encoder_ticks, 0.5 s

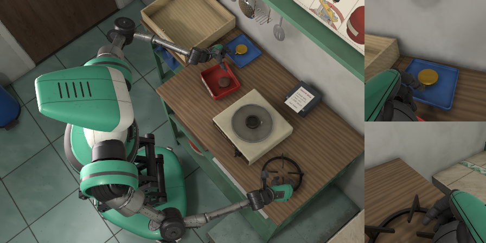R joints 41 25 -27 66 49 -38 39, 686 -180 54, 22 64 -74, 95 -32 0, 18, tips 15 24 124, 15 70 125, 6 43 74, -10 40 66, -21 39 59. L joints 25 72 -39 106 18 -57 128, 546 422 85, 52 -22 -82, -37 -93 1, 57, tips 15 2 124, 15 -95 125, 6 -43 73, -10 -42 63, -22 -39 56. Torso joints 244. Base. Camera 386 -609 1671, -5 42 -90, 99 -10 -11
2513,2336,1736,2804,2608,1621,2487,18,15,24,124,15,70,125,6,43,74,-10,40,66,-21,39,59,2332,2868,1605,3254,2254,1395,3508,57,15,2,124,15,-95,125,6,-43,73,-10,-42,63,-22,-39,56,244,0,0,2048

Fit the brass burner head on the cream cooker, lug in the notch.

2513,2335,1735,2800,2610,1623,2484,17,16,24,124,15,69,125,6,44,74,-10,40,67,-21,39,60,2471,2818,1585,2991,2434,1480,3194,57,15,3,124,14,-95,125,6,-44,73,-10,-41,66,-21,-39,60,245,0,0,2048
